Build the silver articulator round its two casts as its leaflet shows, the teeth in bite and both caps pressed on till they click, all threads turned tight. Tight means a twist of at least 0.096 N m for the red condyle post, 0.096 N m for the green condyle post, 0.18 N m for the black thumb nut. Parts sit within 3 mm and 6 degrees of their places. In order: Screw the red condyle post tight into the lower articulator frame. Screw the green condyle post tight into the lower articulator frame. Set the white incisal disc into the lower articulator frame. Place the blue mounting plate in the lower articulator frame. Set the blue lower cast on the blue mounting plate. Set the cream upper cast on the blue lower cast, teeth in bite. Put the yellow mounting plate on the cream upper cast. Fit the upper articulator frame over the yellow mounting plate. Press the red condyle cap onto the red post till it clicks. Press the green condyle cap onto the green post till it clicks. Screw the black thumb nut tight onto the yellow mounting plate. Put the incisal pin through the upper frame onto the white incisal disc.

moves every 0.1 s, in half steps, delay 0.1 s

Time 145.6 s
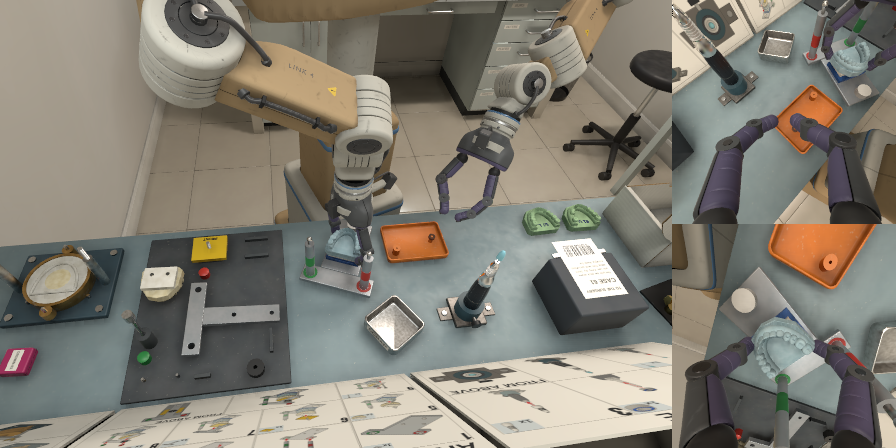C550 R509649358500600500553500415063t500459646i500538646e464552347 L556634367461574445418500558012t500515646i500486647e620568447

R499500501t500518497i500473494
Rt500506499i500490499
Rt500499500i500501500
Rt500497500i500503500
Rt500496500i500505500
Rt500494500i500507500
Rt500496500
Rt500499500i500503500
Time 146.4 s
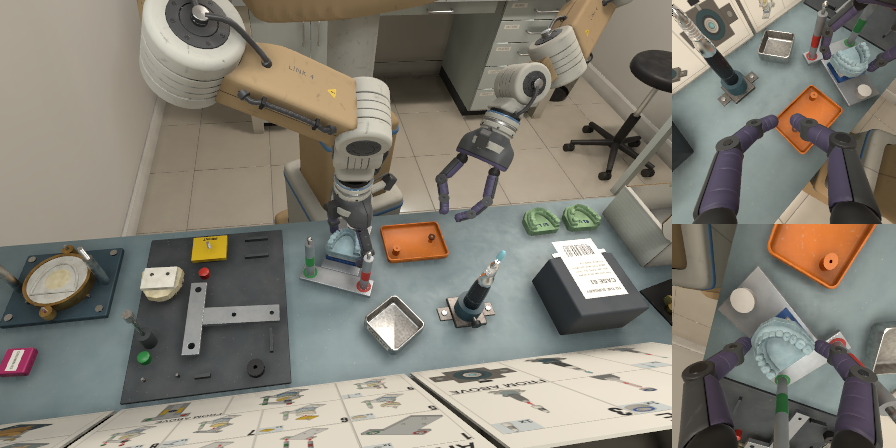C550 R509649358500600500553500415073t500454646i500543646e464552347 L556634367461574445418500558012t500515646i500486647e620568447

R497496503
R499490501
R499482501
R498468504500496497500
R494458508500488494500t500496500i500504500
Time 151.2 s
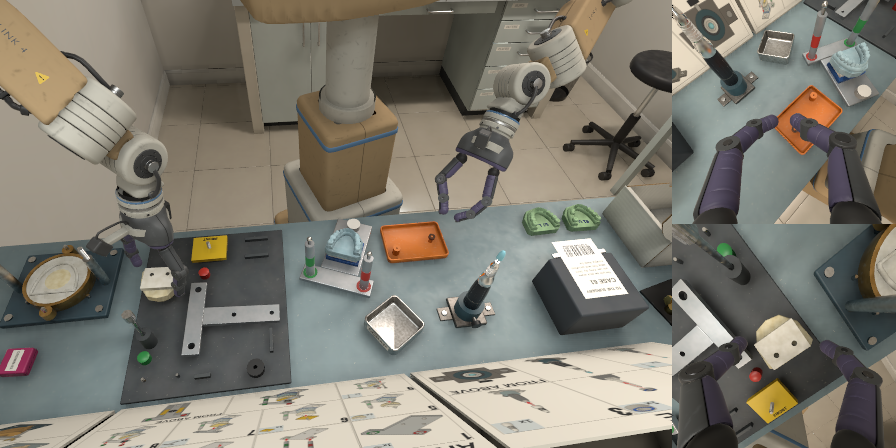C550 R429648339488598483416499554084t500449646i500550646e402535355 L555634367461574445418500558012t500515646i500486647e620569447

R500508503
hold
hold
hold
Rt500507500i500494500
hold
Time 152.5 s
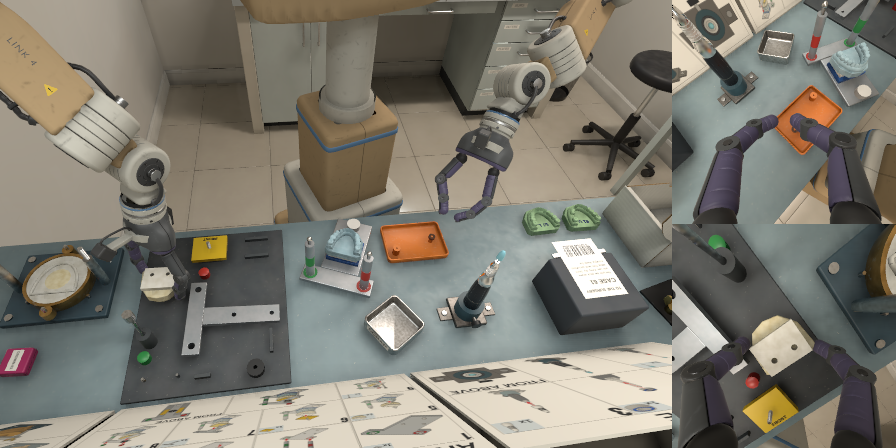C550 R429651339489598483416500554071t500452646i500540646e403536355 L555634367461574445418500558012t500515646i500486647e620569447

Rt500520498i500476496
Rt500524496i500467491
hold
Rt500525495i500465490
hold
R501494501t500524495
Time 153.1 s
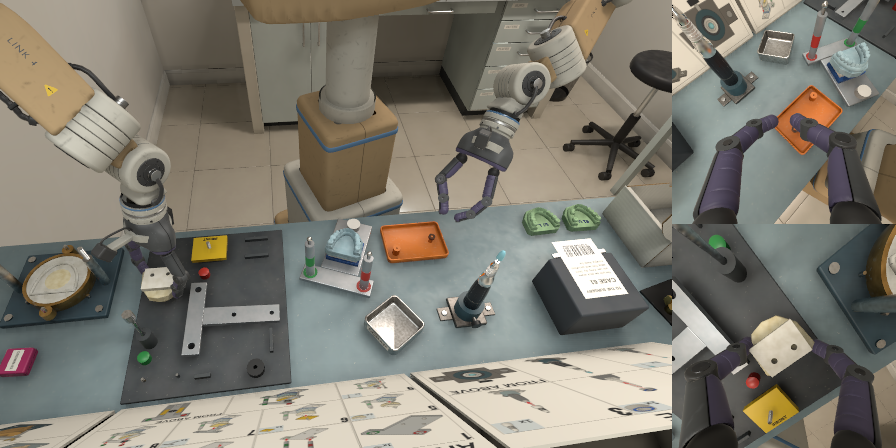C550 R429651339489598483416500554063t500459646i500538646e403536355 L555634367461574445418500558012t500515646i500486647e620569447

R501490501
R501482501
R500474503
R500472503
R501478504
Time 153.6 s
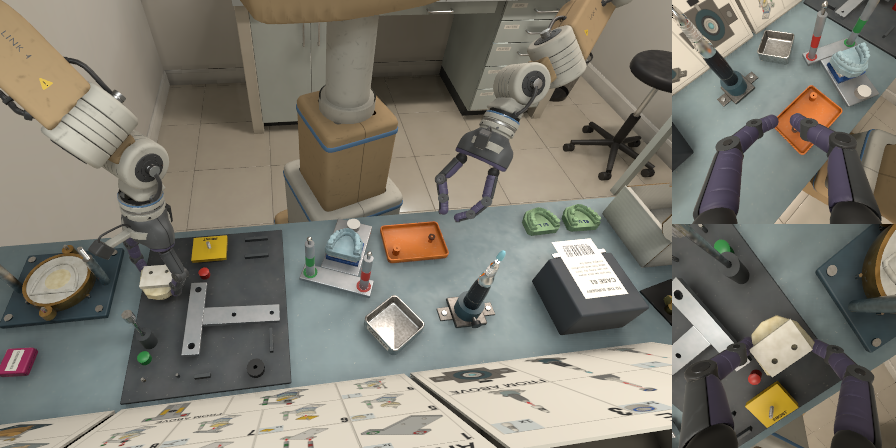C550 R429648339489598483416500554062t500459646i500538646e402535356 L555634367461574445418500558012t500515646i500486647e620569447

R500486503
R501492501
hold
hold
hold
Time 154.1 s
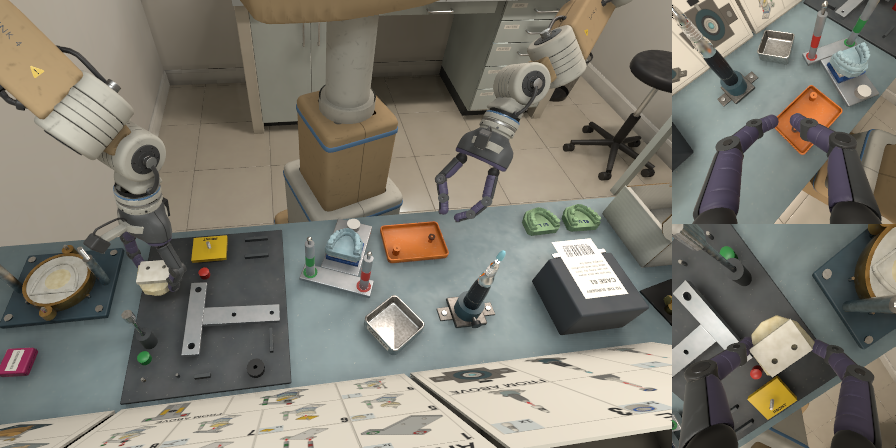C550 R429645339489598483416500554062t500459646i500538646e401533356 L555634367461574445418500558012t500515646i500486647e620569447

R503490506502510496500
R504482510503524492500
R505468517505548487500
R508456523506568483500
R513448529510582482500
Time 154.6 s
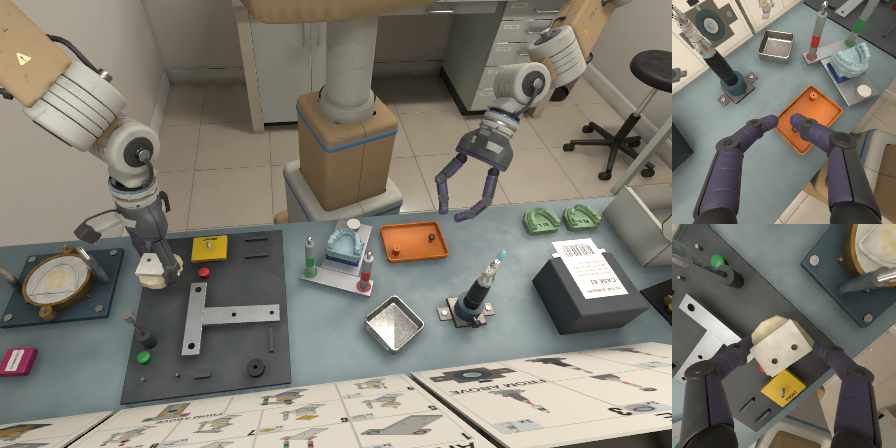C550 R430641341492599487431504573062t500459646i500538646e399531357 L555634367461574445418500558012t500515646i500486647e620569447

R519448532513588482500
R534452536513594485500e497480500
R550458544513598488500
R567468550514594492500
R578474556516596496500
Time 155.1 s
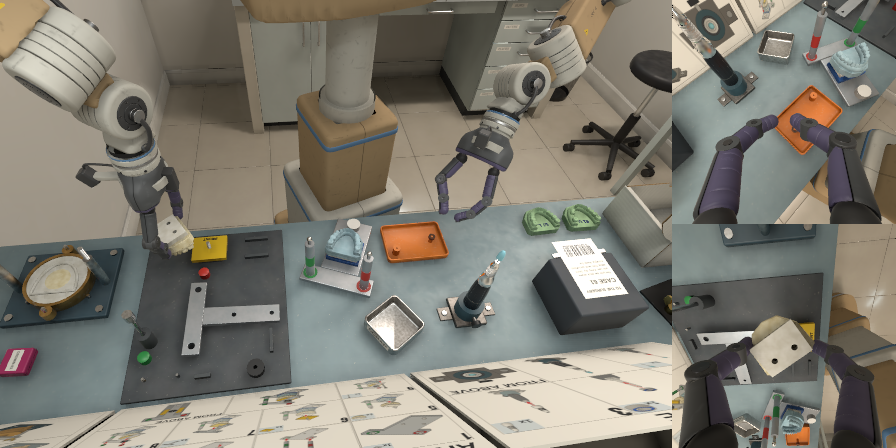C550 R438630350502600500507500600062t500459646i500538646e395526360 L555634367461574445418500558012t500515646i500486647e620568447

R583474559516596499500
R583476559517598500500
R586480553517598500500
R589486542517596500500e566518459
R597496521517594500500e572518460
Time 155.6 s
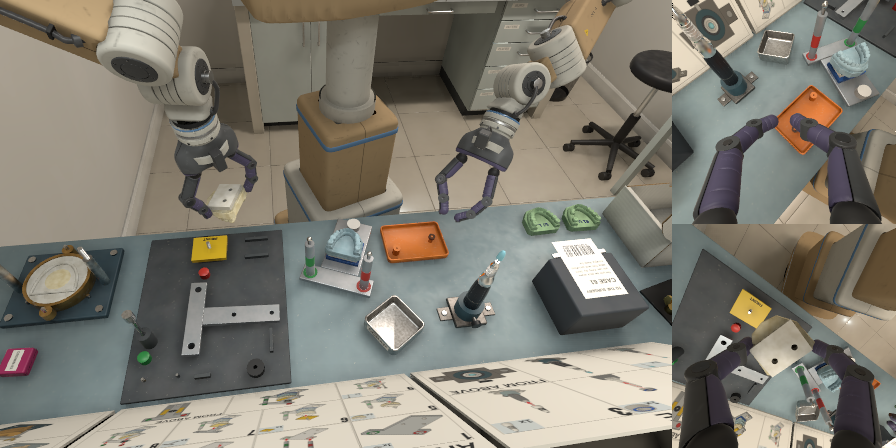C550 R460625364508599511580488559062t500459646i500538646e406530351 L555634367461574445418500558012t500515646i500486647e620568447

R606506501516596502500e580524463
R616516486514596500500e584532470
R619520481516594499500e581534478
R619522478516594499500
R615522476516594502500
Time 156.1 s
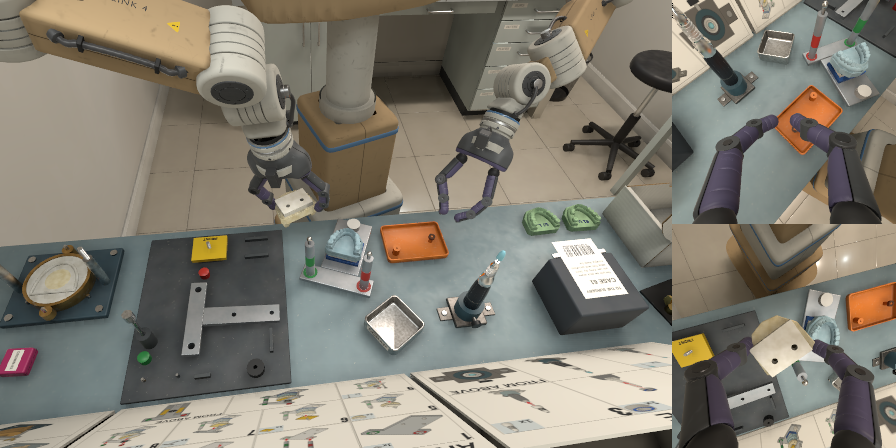C550 R489629362518597514596486477062t500459646i500538646e427537342 L555634367461574445418500558012t500515646i500486647e620569447

R600524480514590506500
R574522485512576510500
R541518491508556512500
R520512498504538510500
R504504499500518506500
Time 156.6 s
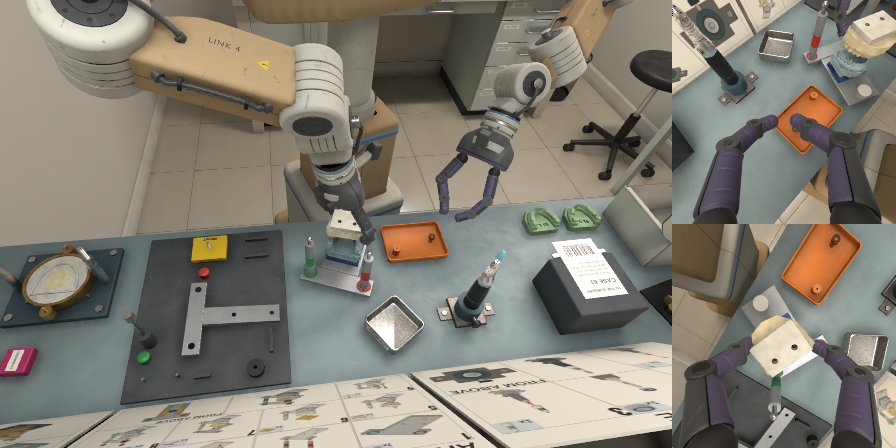C550 R509635358518597513562499421062t500459646i500538646e446546342 L556634367461574445418500558012t500515646i500486647e620569447

hold
hold
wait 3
R497498500
hold
hold
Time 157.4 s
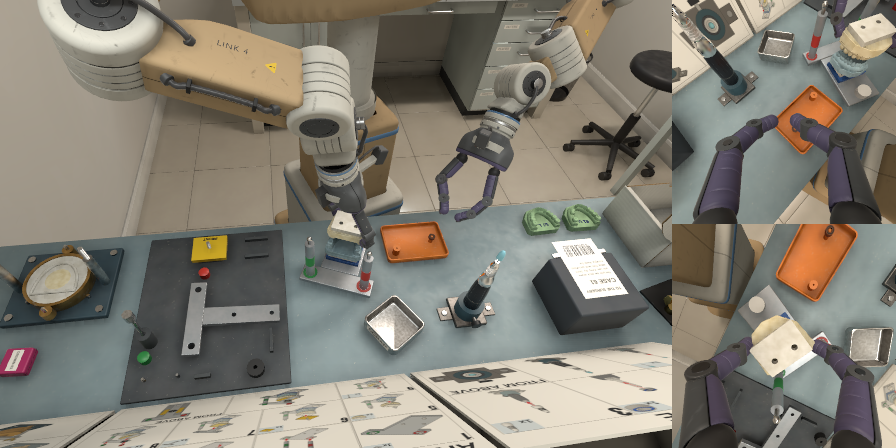C550 R509635358518598512558499419062t500459646i500538646e448547342 L556634367461574445418500558012t500515646i500486647e620569447

hold
R497498503
hold
R497502503
R497504503499498501500
R497508503
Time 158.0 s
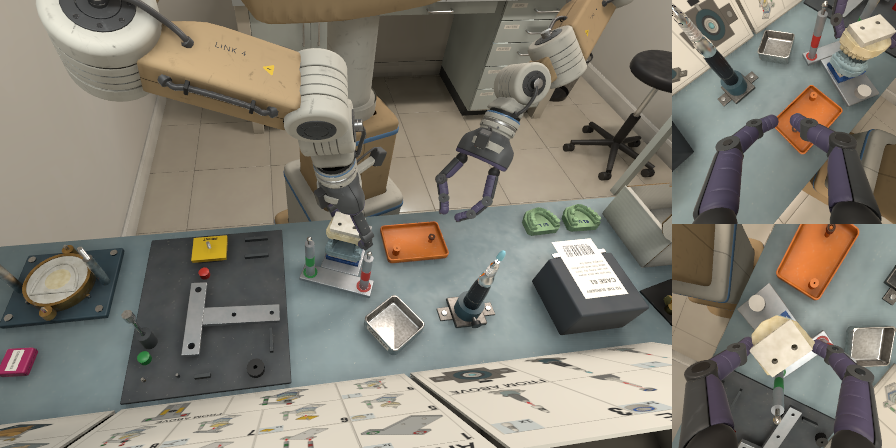C550 R509636358517598512558499419062t500459646i500538646e448547343 L556634367461574445418500558012t500515646i500486647e620569447

R497508503
R500508503
R500504503
hold
hold
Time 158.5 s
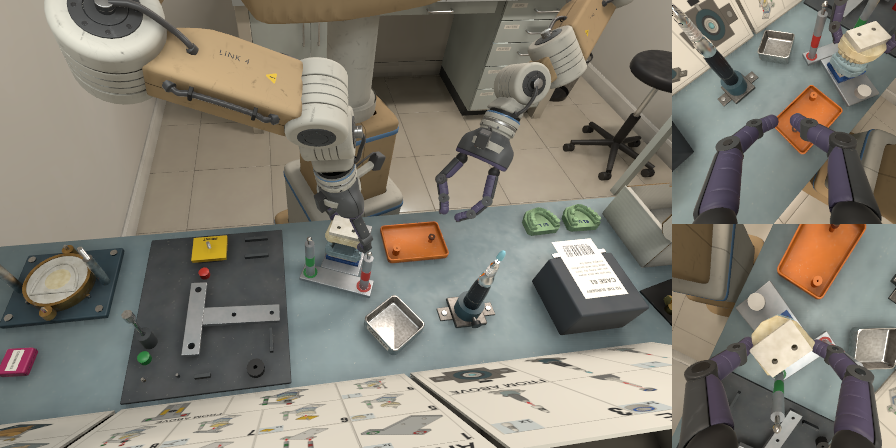C550 R509639358517598511559499419064t500458646i500539647e448548343 L556634367461574445418500558012t500515646i500486647e620569447

Rt500512499i500481497
Rt500499500i500499500
Rt500498500i500502500
Rt500496500i500504500
Rt500494500i500507500
Ri500507500
Rt500498500i500504500
hold
R499494501t500501500
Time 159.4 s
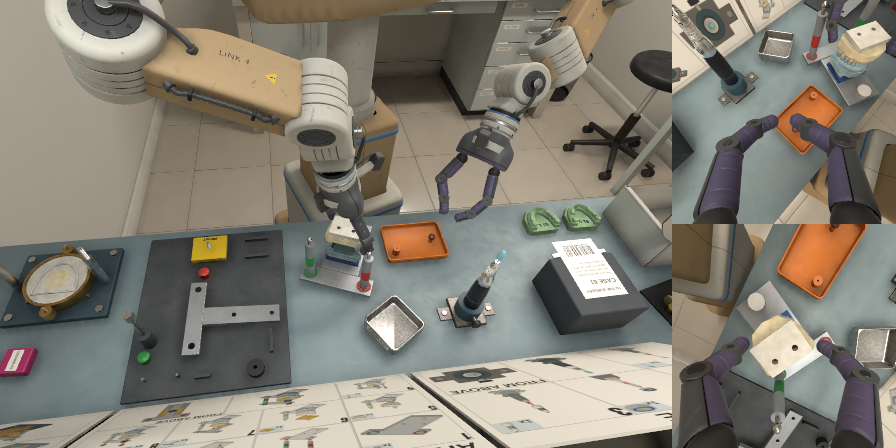C550 R509639358517598511559499419078t500452646i500547647e448548343 L556634367461574445418500558012t500515646i500486647e620569447

R499490501
R499478501
R497462503e499476490
R486450502500496500500e489466486
R469446502497488500500
